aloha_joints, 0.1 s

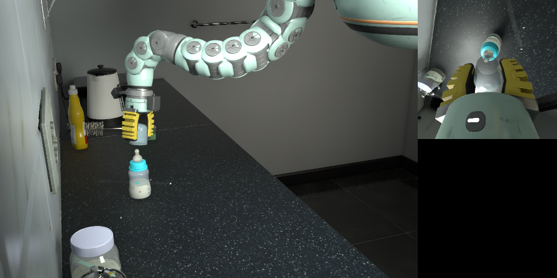R joints 20 10 -28 18 -37 -36 0, 629 124 174, 0 19 -98, 0 -98 -19, 42. Torso joints 829. Camera -65 1035 552, 44 -83 -33, -89 -46 -3
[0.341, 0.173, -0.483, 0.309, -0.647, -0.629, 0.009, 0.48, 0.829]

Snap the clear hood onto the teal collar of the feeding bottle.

[0.351, 0.175, -0.482, 0.306, -0.635, -0.626, 0.012, 0.44, 0.829]
